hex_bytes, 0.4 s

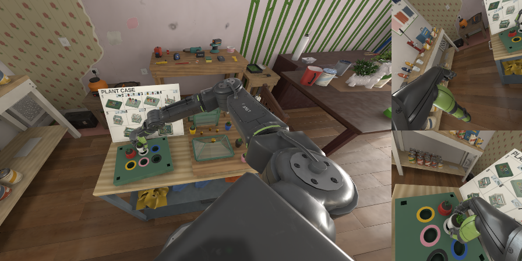R -276 542 383, -10 98 -19, -88 0 48, 33, tips 15 23 124, 24 71 125, 6 72 126, -10 43 56, -22 41 51. L -492 279 -144, 0 100 0, 63 0 -78, 96, tips 15 12 123, 21 -106 124, 4 -106 125, -13 -107 122, -28 -104 102. Base. Head -39 48. Camera 622, 0 74 67, 100 0 0

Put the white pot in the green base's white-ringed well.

80F82C80D80480F81FCE38008008008008008008008008008008008008008008008038067FD800800800000800800800800800800800800800800800800800800800800800800800800
